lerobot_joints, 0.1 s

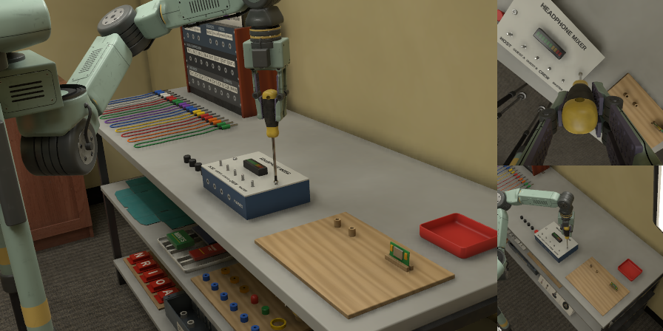R joints -50 115 71 104 60 100 -102, 652 -71 227, 0 0 -100, 65 -76 0, 30. Torso joints 610. Base. Camera -8 -1182 576, 44 83 -34, 86 -50 -8
{"j1.pos": -49.7, "j2.pos": 115.2, "j3.pos": 71.4, "j4.pos": 104.3, "j5.pos": 60.2, "j6.pos": 100.2, "j7.pos": -102.1, "grip.pos": 25, "t1.pos": 610.2, "forward.pos": 0.0, "left.pos": 0.0, "turn_left.pos": 0.0}

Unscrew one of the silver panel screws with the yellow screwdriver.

{"j1.pos": -49.9, "j2.pos": 115.6, "j3.pos": 71.7, "j4.pos": 104.5, "j5.pos": 59.9, "j6.pos": 99.5, "j7.pos": -131.2, "grip.pos": 16, "t1.pos": 609.4, "forward.pos": 0.0, "left.pos": 0.0, "turn_left.pos": 0.0}
